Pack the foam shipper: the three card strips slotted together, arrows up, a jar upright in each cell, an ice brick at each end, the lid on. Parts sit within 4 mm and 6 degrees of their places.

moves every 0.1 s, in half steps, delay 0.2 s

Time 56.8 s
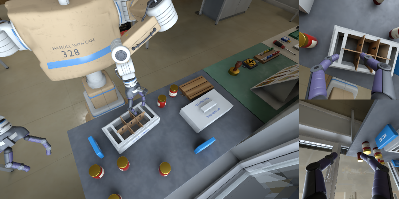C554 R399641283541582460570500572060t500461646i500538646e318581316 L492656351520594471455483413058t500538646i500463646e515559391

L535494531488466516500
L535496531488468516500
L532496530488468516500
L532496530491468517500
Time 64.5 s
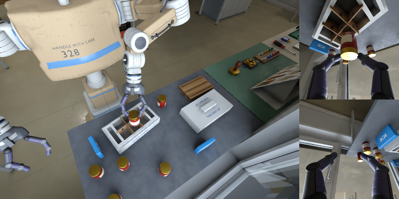C554 R399641282541582460570500572060t500461646i500538646e318581316 L484639330497585447600500494040t500529646i500472646e525560399

L501502504498500501500
hold
hold
L501496504
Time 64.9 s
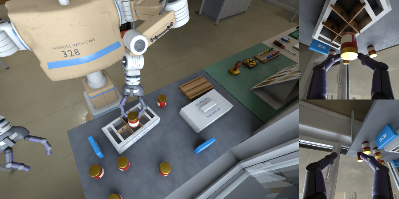C554 R399641283541582460570500572060t500461646i500538646e318581316 L484640330497584446600500494040t500529646i500472646e525561399

hold
hold
hold
L501496504
L504496505
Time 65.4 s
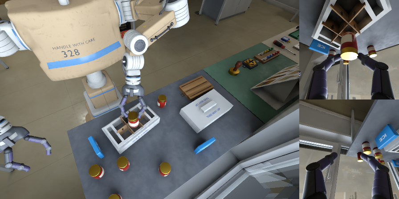C554 R399641283541582460570500572060t500461646i500538646e318581316 L484640330497584446600500493040t500529646i500472646e526561399

hold
hold
hold
L501504504
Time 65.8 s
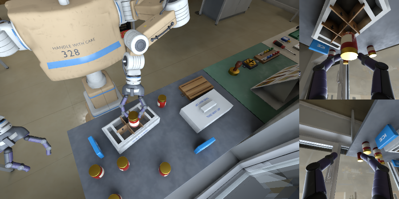C554 R399641283541582460570500572060t500461646i500538646e318581316 L485640330497584446600500493040t500529646i500472646e526561399

L503510503
L503516503
L501518504
L501518504
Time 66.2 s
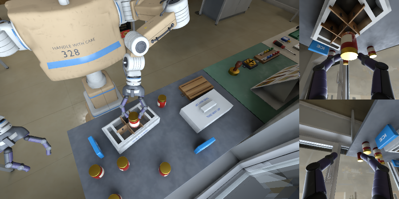C554 R399641283541582460570500572060t500461646i500538646e318581316 L485643330497584446600500494040t500529646i500472646e526563399

L501520504
L499526504
L499532502
L501536502
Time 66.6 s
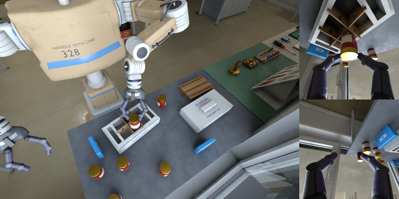C554 R399641283541582460570500572060t500461646i500538646e318581316 L485649330497584446600500494040t500529646i500472646e527566398

L501538504
L501536504
L501530504e498522492
L499522504e496512493
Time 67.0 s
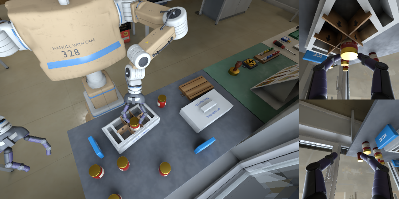C554 R399641283541582460570500572060t500461646i500538646e318581316 L485657330497584446600500494040t500529646i500472646e527573397

L499514504
L501504504
hold
hold
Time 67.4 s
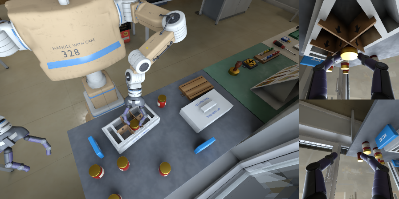C554 R399641283541582460570500572060t500461646i500538646e318581316 L485661330497584446600500493040t500529646i500472646e526575396

hold
Rt500501500i500499500 Lt500493498i500511497
Lt500499500i500501500
Lt500502500i500498500
R503498503 L501494502t500504500i500496500
R513504502 L501480504t500506500i500494500
R527508500 L502462506
R554512498 L512438511500498500500
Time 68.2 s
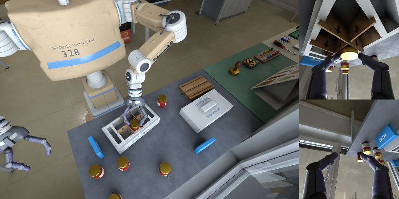C554 R400641283541582460569500572059t500462646i500537646e319581315 L485659330497584446600500493049t500533646i500468646e527574396

R578514495 L524418518500496500500
R594514494 L550424535500492500500
R599514495 L571444549500488500500
R603516494 L585460560498484501500e548476577
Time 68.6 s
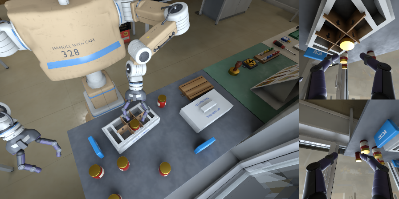C554 R415645281541582461569500572059t500462646i500537646e334583309 L491645334499584446600500497055t500536646i500465646e531564403

R598516493 L588474561498484501500e546486582
R594520494 L588482561498484499500
R586524495 L590488563499484498500
R561528496 L590492563500484500500
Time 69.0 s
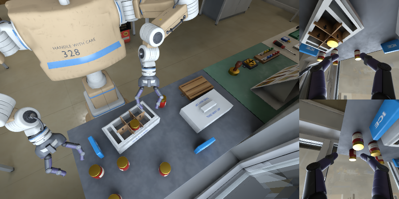C554 R434649279541582461569500572059t500462646i500537646e355586305 L507639345504583445600500507055t500536646i500465646e541561422

R535530498 L588494561498484501500
R513522500 L587494559498484499500e520520594
R501510502 L584498558499486498500e512520588
R496504501 L571502549499488498500
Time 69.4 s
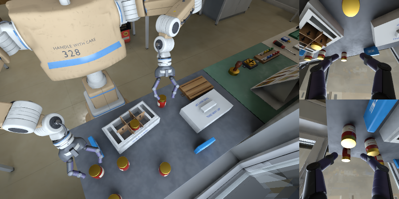C554 R447656278541582460570500572059t500462646i500537646e364590306 L529638360511582444598500520055t500536646i500465646e548565443

L553506538499490498500
L527508521500494500500
L508508506
L498504501
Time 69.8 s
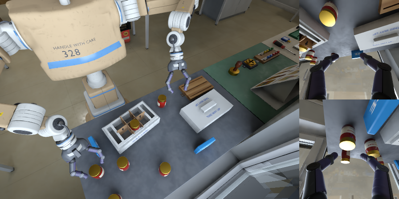C554 R447657279541582460570500572059t500462646i500537646e364591306 L542639368515582444596500527055t500536646i500465646e549570456

L496500501
hold
hold
R498498501
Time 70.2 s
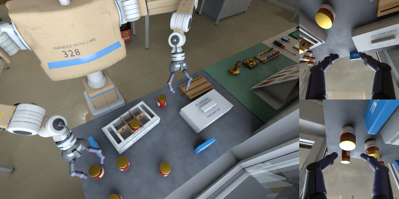C554 R446657278541582460570500572059t500462646i500537646e364591306 L542640368515582445596500527055t500536646i500465646e549571456

hold
L496496499
L493496498
hold
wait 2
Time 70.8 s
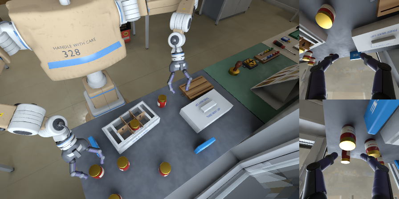C554 R447657278541582460570500572059t500462646i500537646e364591306 L541640367515582445596500527055t500536646i500465646e549570456

R496506501e500500500
R494518500e498506501
R494526500e501514502
R494530502t500506500i500494500e503518503
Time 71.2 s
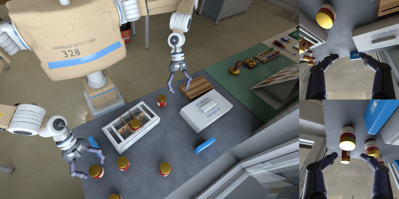C554 R446659278541582460570500572059t500462646i500537646e364591306 L541640367515582445596500527055t500536646i500465646e549570456

R496522501t500503500i500496500
R496514501t500512498i500483497
R498506501499502498500t500505500i500495500
Rt500499500i500496500
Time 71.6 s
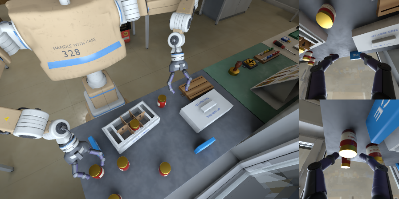C554 R446664278541582460570500572051t500466646i500533646e363594306 L541640367515582445596500527055t500536646i500465646e549570456

Rt500508498i500487497
Rt500520494i500472490
R496498501t500527491i500464484
Rt500525491i500466485
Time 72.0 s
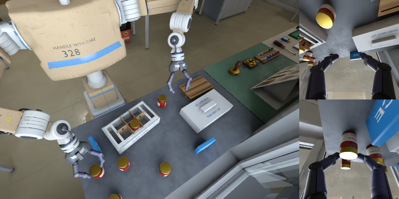C554 R446665278541582460570500571039t500471645i500526646e363594306 L541640367515582445596500527055t500536646i500465646e549570456

R496496501t500523492i500467487
R497482503t500521494i500470489
R497462503500498500500t500520494i500471489
R500434508t500519494i500472490
R505414515500496500500t500518495i500473491
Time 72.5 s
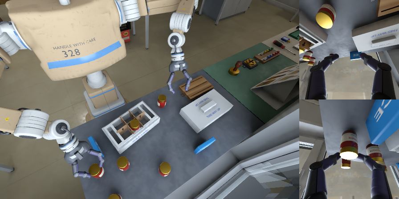C554 R446662278541582460570500572039t500471645i500527646e363593306 L541640367515582445596500527055t500536646i500465646e549570456

R514406533500488500500i500474491
R522410552501482502500t500517495i500475491
R532428570501478502500i500475492
R538444585500472500500t500516495i500476492e531454505
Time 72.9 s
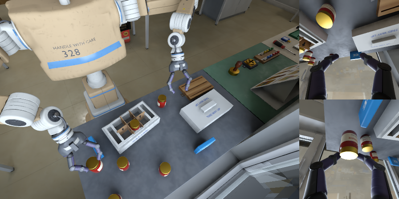C554 R449644285544582463564500577039t500471645i500527646e365583306 L541640367515582445596500527055t500536646i500465646e549570456

R540462592500470500500t500516496e536454508
R541474594501470502500e536472510
R541482594502468501500e543488510
R541486594502466499500t500515496i500477493e545492511
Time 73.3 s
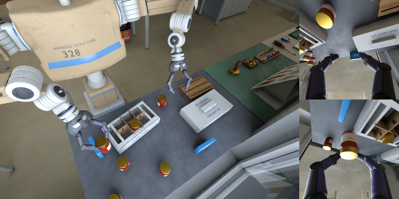C554 R459635306551582474544501590039t500471646i500527646e372575307 L541640367515582445596500527055t500536646i500465646e549571456

R542494596502468499500i500478493e546500513
R542496596500468500500t500514496i500479494e549502517
R543500594500468500500e549506518
R539508588500470500500e550510520
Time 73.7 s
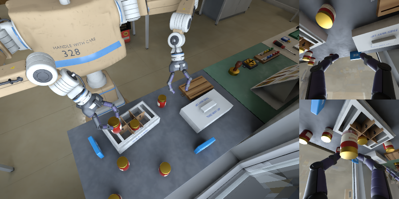C554 R468634324555582486524500597040t500471646i500527646e382574310 L541640367515582445596500527055t500536646i500465646e549570456

R529516567501478498500e536516514
R515524543501486498500t500513497i500480494
R504518520500492500500i500481494
R498512507
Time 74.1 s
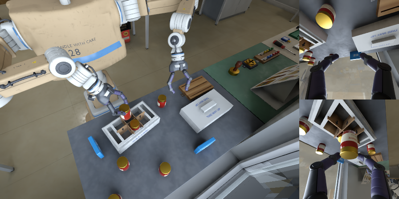C554 R475638339557582495508500600040t500471646i500527646e390577313 L541640368515582445596500527055t500536646i500465646e549570455

R496506501
Rt500512497i500482495
hold
hold
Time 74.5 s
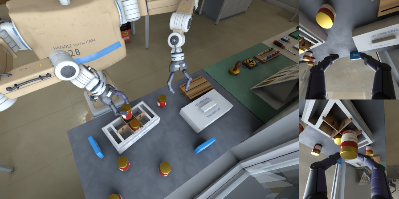C554 R475640340557582496506500600040t500471646i500527646e391578314 L541640367515582445596500527055t500536646i500465646e549570455

hold
hold
R496496499
hold
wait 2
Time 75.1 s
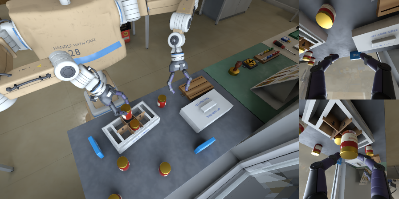C554 R475640340557582496506500600040t500471646i500527646e390578313 L541640367515582445596500527055t500536646i500465646e549570455

R498502501
R498510501
R496516501
R496518501
R496518501
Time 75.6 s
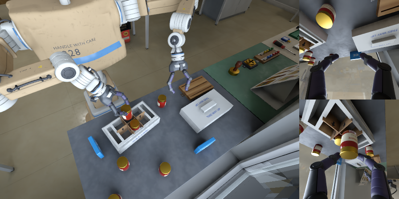C554 R475643340557582496506500600040t500471646i500527646e390580313 L541640367515582445596500527055t500536646i500465646e549570455

R496520501
R496526501
R498532501
R498536501
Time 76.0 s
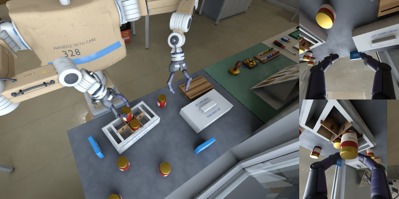C554 R475648340557582496506500600040t500471646i500527646e390584313 L541640367515582445596500527055t500536646i500465646e549570455

R496538501
R496536501
R496530501
R496522501
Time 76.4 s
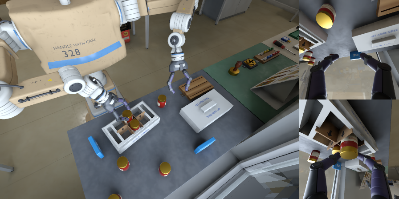C554 R475656340557582496506500600040t500471646i500527646e390590314 L541640367515582445596500527055t500536646i500465646e549570455

R496512501
R496506501
hold
hold
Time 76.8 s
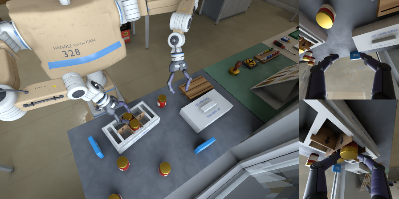C554 R475660340557582496506500600040t500471646i500527646e389593314 L541640367515582445596500527055t500536646i500465646e549570455

R496498501t500506499i500491498
R496494501t500500499i500499500
Rt500498500i500502500
R498492501t500496500i500504500
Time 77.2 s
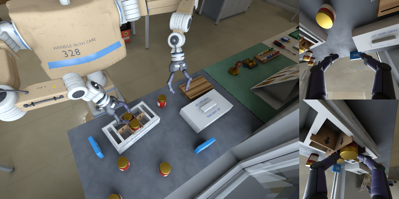C554 R475660340557582496506501600041t500470646i500528647e389593314 L541640367515582445596500527055t500536646i500465646e549570455

R498480501t500494500i500507500
R496466495500502500500t500494500
R493464464499508498500t500497500
R491468430499514498500t500498500i500504500e472478483
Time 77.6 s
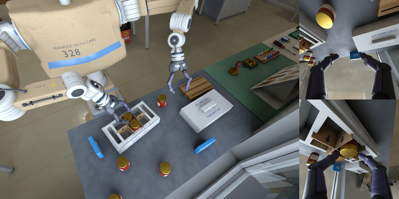C554 R475657339557582496507501600053t500464646i500534647e389591313 L541640367515582445596500527055t500536646i500465646e549570455

R489480403499518498500e468482485
R491490394499520496500i500502500e466492485
R490496392499520496500
R490498390499522496500
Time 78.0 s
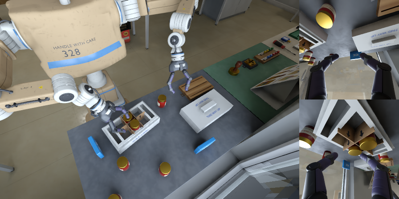C554 R474653317557581487521501598059t500462646i500537647e383587310 L541640367515582445596500527055t500536646i500465646e549570455

R489498395499522496500
R488498393499522496500
R490500390499522496500
R490500392496522495500
